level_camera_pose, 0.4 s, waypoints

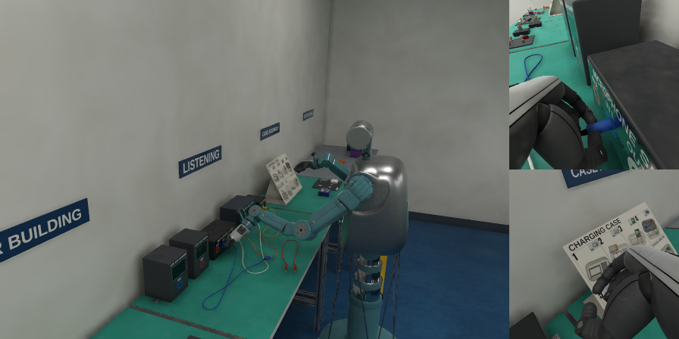R 261 624 2270, -83 55 -12, -14 0 99, 7, tips 18 31 106, 18 63 108, 6 44 74. L -126 855 1684, -52 83 18, 33 0 94, 1, tips 15 -36 105, 18 -58 108, 7 -45 63. Base. Camera 1710, 0 26 97, 100 -1 0
R565656817417555488486500599007t500500500i500500500m500500500 L468714671448583518533500594001t500500500i500500500m500500500 B500500500

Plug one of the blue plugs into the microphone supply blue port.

R565656818417555488486500599008t500500501m499500500 L469714671448584518533500594000t503492497i502508495m500500499
